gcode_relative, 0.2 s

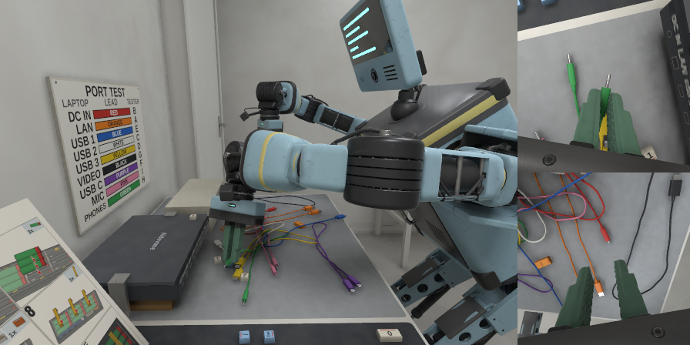R 510 -180 207, 3 2 -100, 35 -94 0, 23. L 600 253 76, 15 31 -94, 90 -44 0, 9. Base. Camera 524 805 398, 2 -97 -25, -100 -2 -3

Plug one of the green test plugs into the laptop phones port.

T2 G91 G1 X8.8 Y-43.0 Z6.6 A0.2 B-0.1 C-15.3 S0.0
